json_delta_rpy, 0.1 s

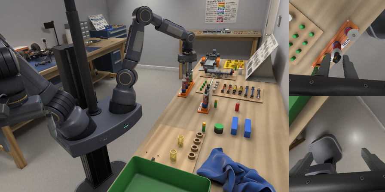R 310 -378 255, 0 1 -100, -39 -92 -1, 110. L 213 580 141, 0 0 -100, -63 -78 0, 27. Base. Camera 854 -449 589, -64 62 -45, 72 69 -7

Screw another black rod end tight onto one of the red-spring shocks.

{"left": {"rotation": {"roll": 0.0, "pitch": 0.0, "yaw": 11.2}}}
